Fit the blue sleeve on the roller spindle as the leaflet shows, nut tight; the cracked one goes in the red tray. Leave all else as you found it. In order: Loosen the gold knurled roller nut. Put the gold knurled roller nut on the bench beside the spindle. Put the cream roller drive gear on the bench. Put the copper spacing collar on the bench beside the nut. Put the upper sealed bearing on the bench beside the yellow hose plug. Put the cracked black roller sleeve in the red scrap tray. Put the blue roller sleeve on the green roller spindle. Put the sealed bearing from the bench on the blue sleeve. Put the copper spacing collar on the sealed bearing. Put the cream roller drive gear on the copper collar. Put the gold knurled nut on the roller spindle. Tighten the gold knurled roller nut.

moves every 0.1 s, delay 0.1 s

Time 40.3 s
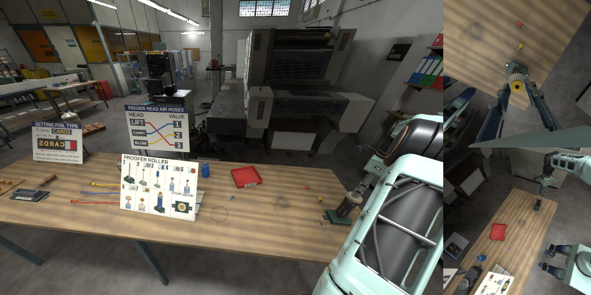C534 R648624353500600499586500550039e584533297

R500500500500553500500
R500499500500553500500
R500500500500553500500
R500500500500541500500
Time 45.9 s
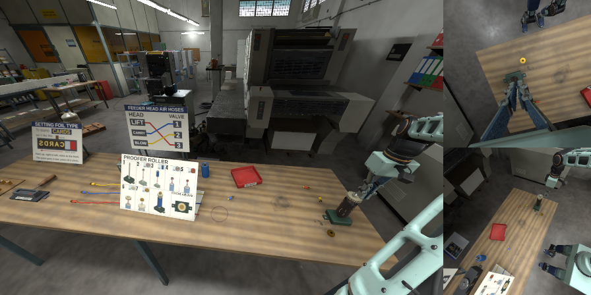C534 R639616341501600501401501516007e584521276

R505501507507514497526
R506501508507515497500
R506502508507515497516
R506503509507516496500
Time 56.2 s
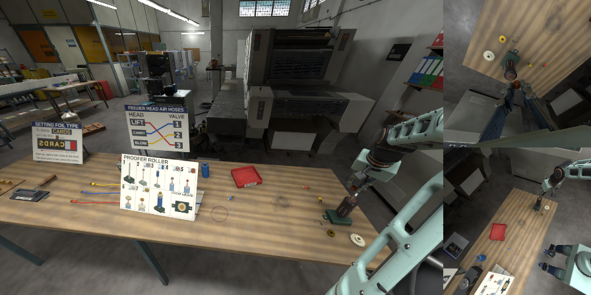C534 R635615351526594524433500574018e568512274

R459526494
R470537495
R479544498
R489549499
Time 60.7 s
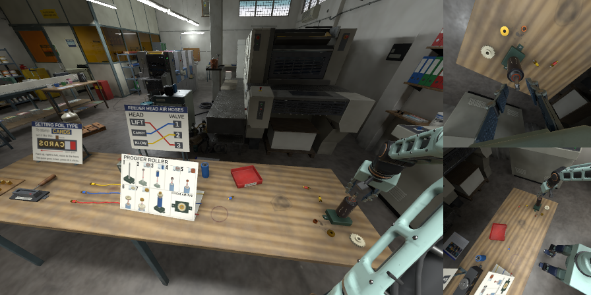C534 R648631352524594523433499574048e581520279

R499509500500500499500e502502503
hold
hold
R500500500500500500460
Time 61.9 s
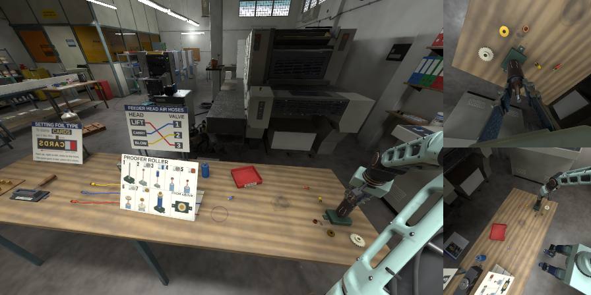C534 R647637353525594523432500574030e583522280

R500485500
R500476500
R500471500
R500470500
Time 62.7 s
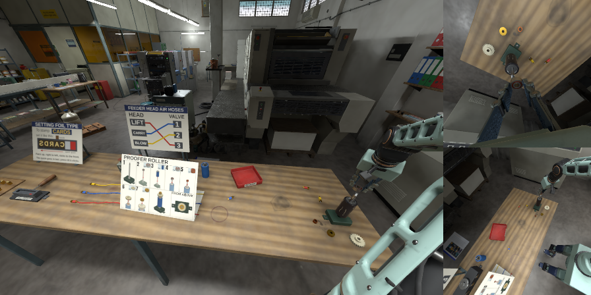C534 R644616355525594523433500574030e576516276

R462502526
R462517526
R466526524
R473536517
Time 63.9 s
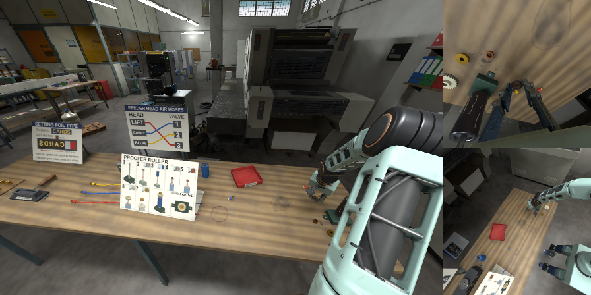C534 R622660370525594523432500574030e575529300

R500530500
R500518500
R500510499
hold
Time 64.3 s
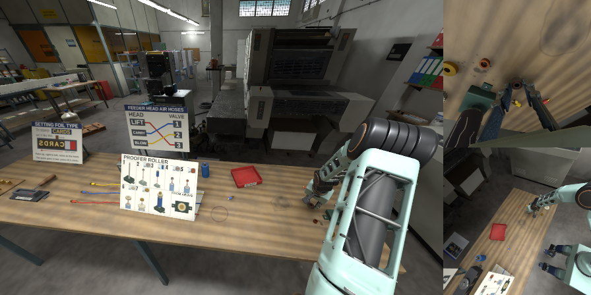C534 R622672370525594523432500574030e577536308

R500501500
hold
hold
R500501500500500500515
hold
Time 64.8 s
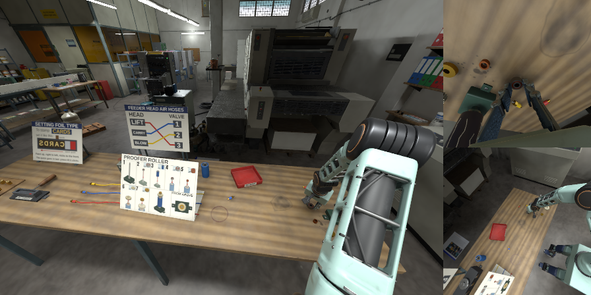C534 R622672370525594524432500574030e577537308

hold
hold
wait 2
R500492500
R500481500
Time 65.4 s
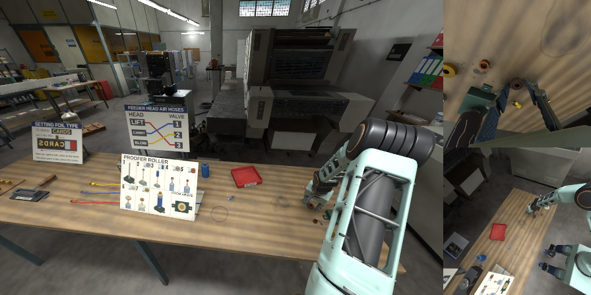C534 R622673370525594523432500574046e577537308

R500466500
R500455500
R500449500
R500447500e495477472
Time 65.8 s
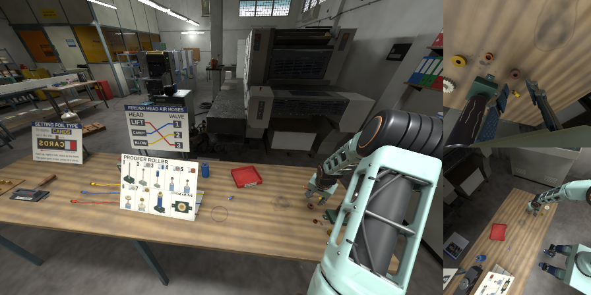C534 R622659370526594524432500574046e575529301

R500447500e494479473
R502446499500500500503e492481475
R506448497
R513450493500500501508
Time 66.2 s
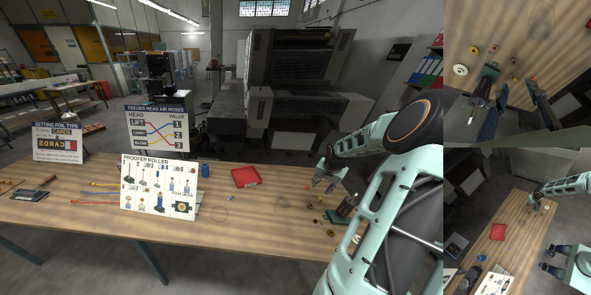C534 R622635370526594524432500574046e571519289

R524459485
R534469479499500500508
R541481474
R542494473500500500507
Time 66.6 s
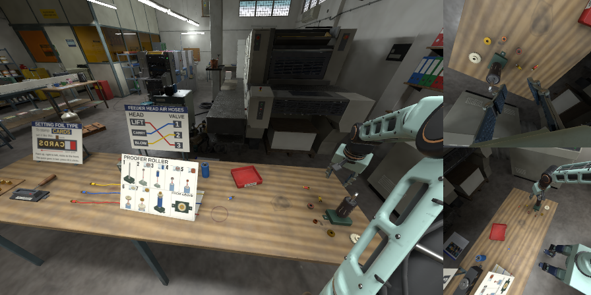C534 R631617364525594523432500574060e571515280

R536515477
R526533483
R513543491
R504543497
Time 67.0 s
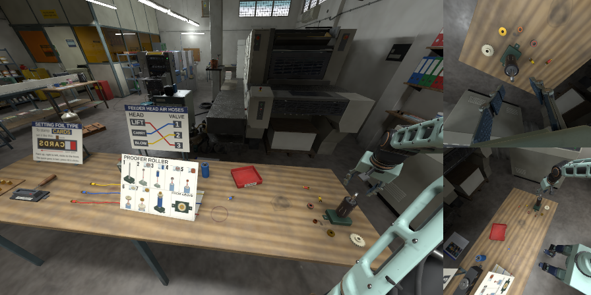C534 R646622353525594523432500574066e578518277

R500542500
R500539501
R499529500
R499519499
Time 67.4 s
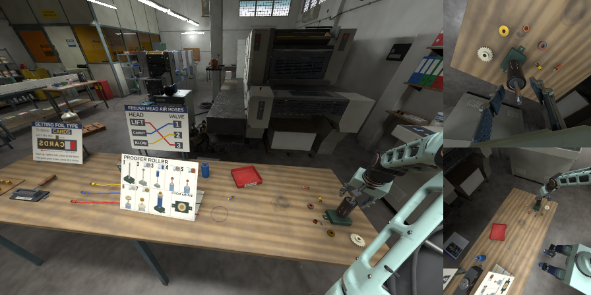C534 R648640353525594523432500574066e584523282

R500508500
R500502500
hold
R500500500500500500460
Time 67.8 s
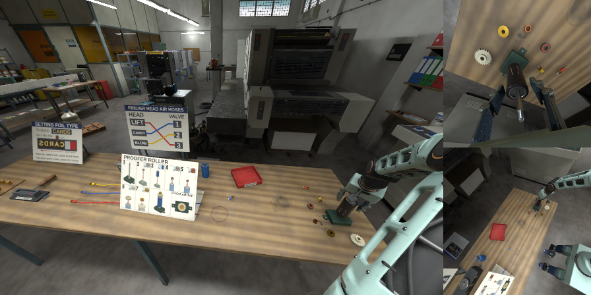C534 R647645353525594523432500574066e585525284

R500500500500500500460
R500500500500500500460
R500500500500501500460
R500500500500500500490e502501497
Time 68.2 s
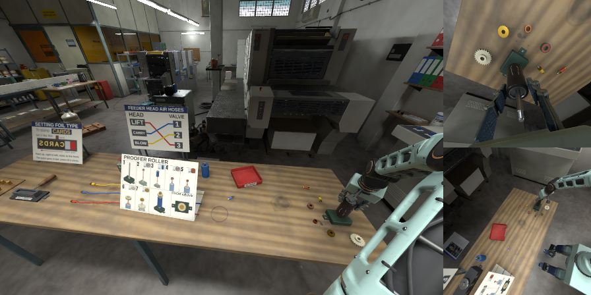C534 R648645353525594523432500574049e585525284

R500500500500500500490e503501497
R500500500500500500490
hold
hold
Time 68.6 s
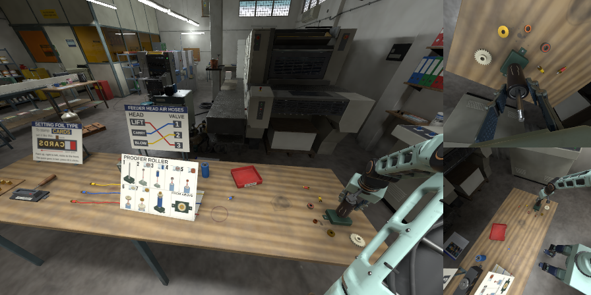C534 R648645353525594523433500574049e586525283

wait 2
R500493500
R500484500
R500469500
R500460500
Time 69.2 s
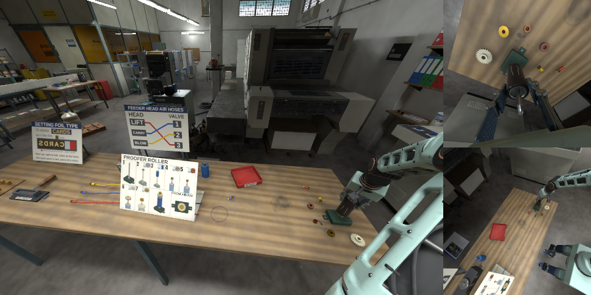C534 R647641352525594523433500574049e585524282

R500455500
R499455500
R500456500
R499456500
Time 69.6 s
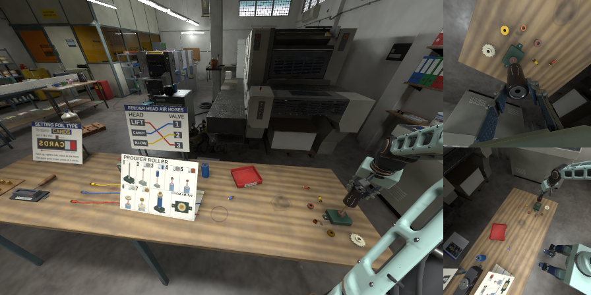C534 R647623352525594523433500574049e579518277

R499457500
R497459502501499500500
R483467512501495500500
R467479522500491500500
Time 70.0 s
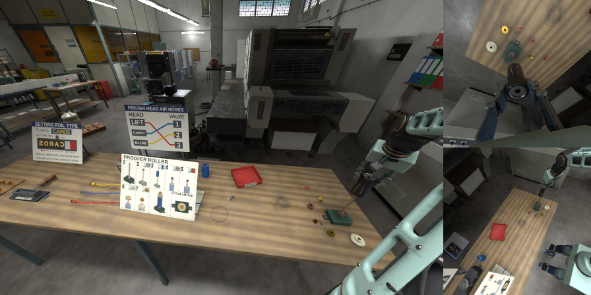C534 R646605353525594524432500573048e574514274

R457492529500490499500
R454501531500490500500
R453507530500490500500e494500507
R454508529500490500500
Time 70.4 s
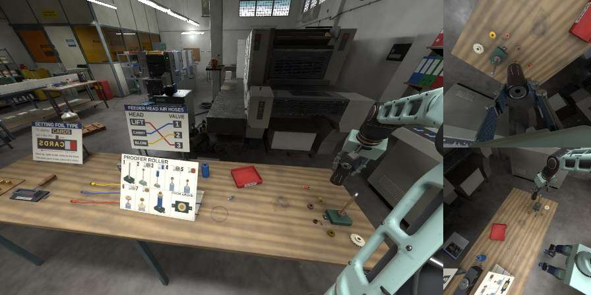C534 R628603366522594527421500562048e568512275

R453510529500490501500
R452511530501491501500
R454511530501491500500
R453511530500491500500
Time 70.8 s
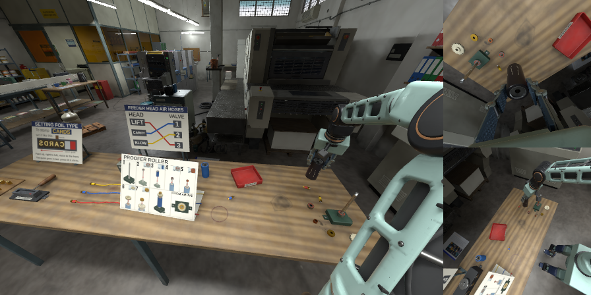C534 R607608380517594530413500550048e566513280

R454512530500491500500
R454513529500491500500
R454513529501491501500
R454513529501491501500
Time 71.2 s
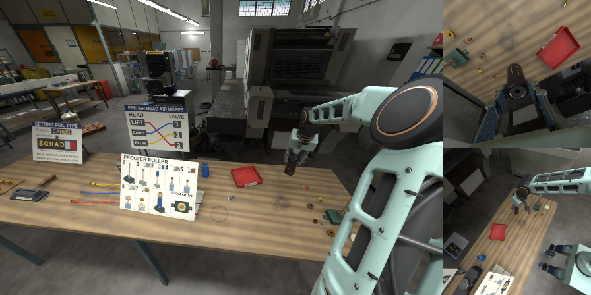C534 R587614393513594531407500537048e564516289

R455514529500491500500e497513524
R455515529500491500500
R455518529501491500500
R455519528501491500500
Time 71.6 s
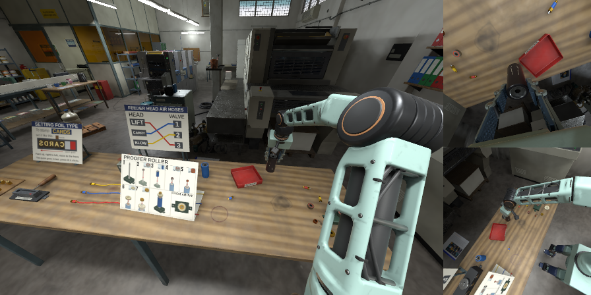C534 R567621407509594533403500525048e562522300

R456520527501491500500
R458523527501491501500
R463528524501491501500
R468531521501492500500
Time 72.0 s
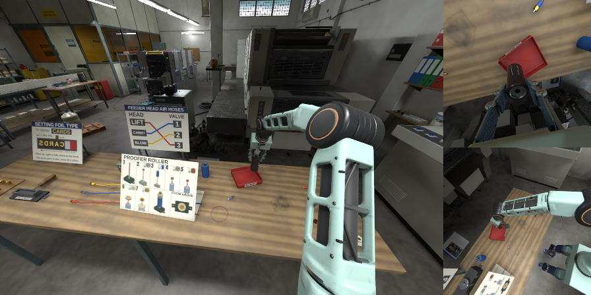C534 R549631419504594534401500511048e557531313

R479527513501494500500
R490519505
R498509501
R500502499500499500500
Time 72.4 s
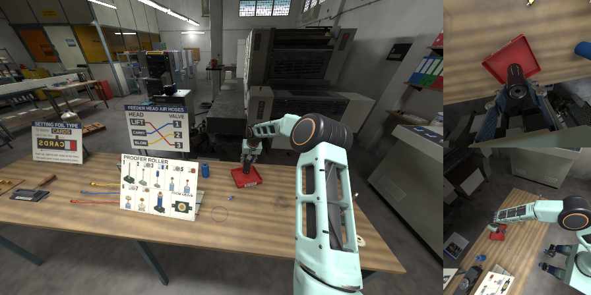C534 R541643424501594535400500504048e554540321

hold
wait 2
R500498500
R500501501
R501507502
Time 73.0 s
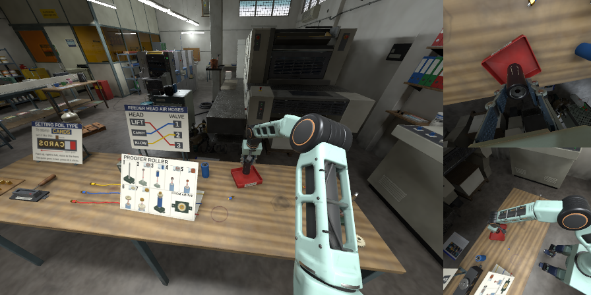C534 R541643424501594534400500503048e554540322

R502516502
R502524503e504514508
R502524502
R501517500
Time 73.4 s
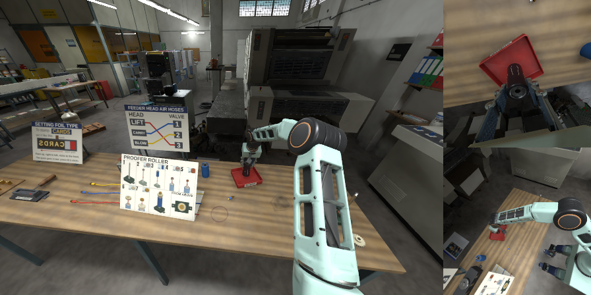C534 R541650426501594534400500503048e555545324

R500509499
R500506499
R500504500
hold
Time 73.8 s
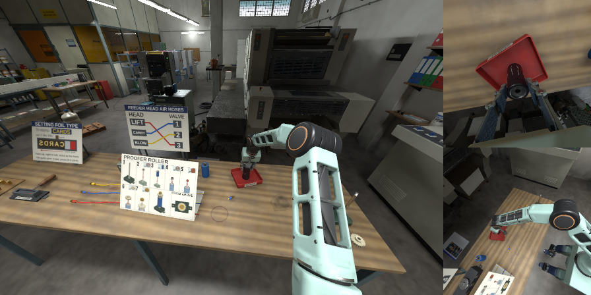C534 R542656426501594534400500503048e555548326

hold
R500501499500500500515
hold
hold
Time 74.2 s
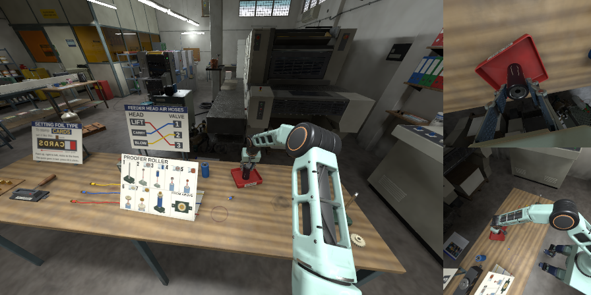C534 R542656426501594535400500503053e555548326

R500501500
hold
hold
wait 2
R500494500
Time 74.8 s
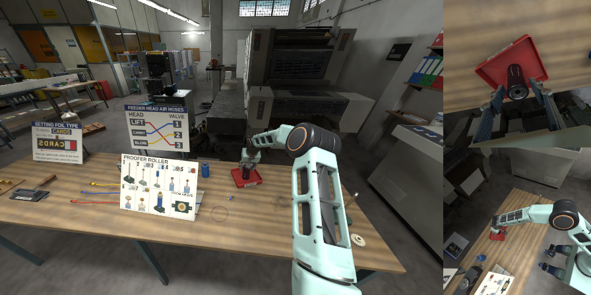C534 R542657426501594535400500503064e555548326

R500487500
R500477500
R498470500
R485466502500494500500
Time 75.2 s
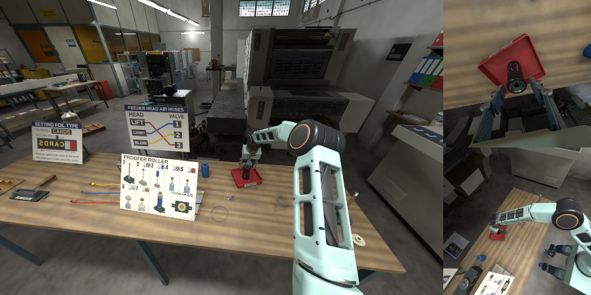C534 R542649426501594535400500503064e555545325

R470467503500488500503
R458477503500486500500
R451487504501485500500
R447493505501484500500
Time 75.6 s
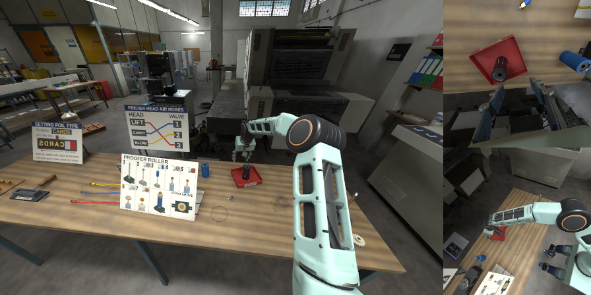C534 R527637427495594535401500486067e552541323

R447496504500484500504
R447499504501484501500
R447500504501484501500e486516512
R447501504501484501500e484520514
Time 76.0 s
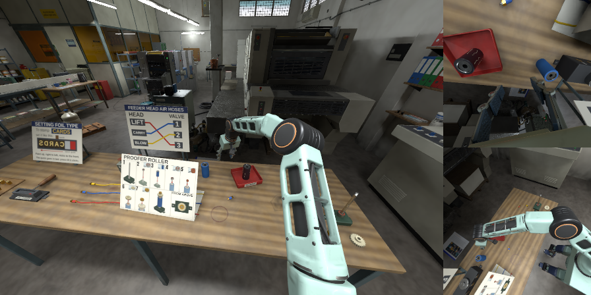C534 R504636429486593533407500462071e545545327

R448503504501485501503
R450507504501484500500
R453509504501485500500
R467512503501489501500
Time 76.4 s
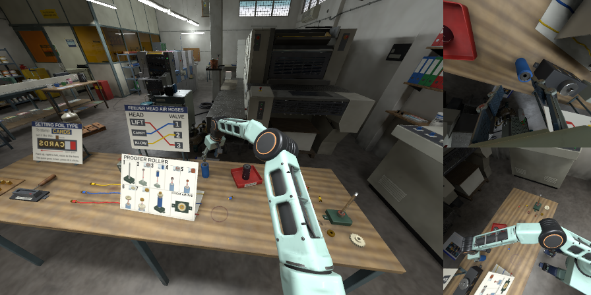C534 R481638432479593529419500441074e536555333

R483512502501493501500
R494507501501496501500
hold
hold
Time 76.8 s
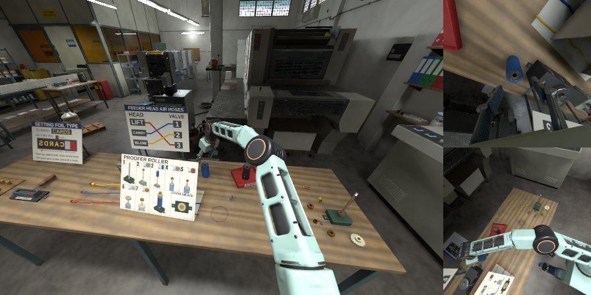C534 R474642432475593528425500434074e531562336

hold
R501508501
R501518502
R501527502
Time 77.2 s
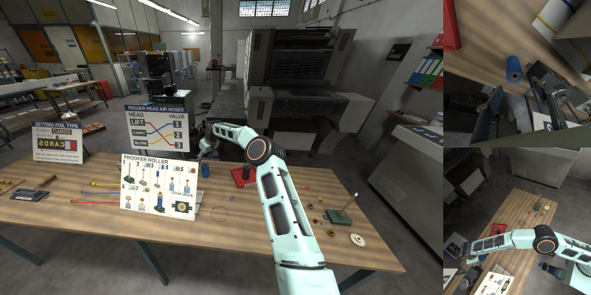C534 R475644433475593528425500434074e531563336

R500529501
R500526500
R500520500
R501511500
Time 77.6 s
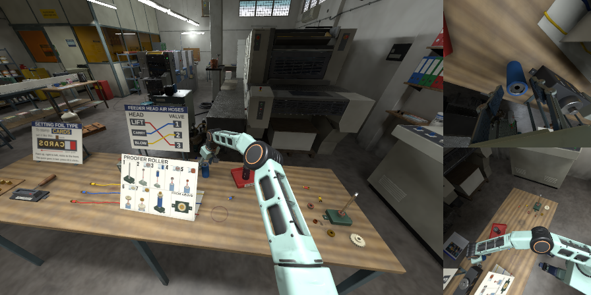C534 R475656433475593528425500434074e531568337

hold
hold
R500499500500500500460
R500500500500500500460
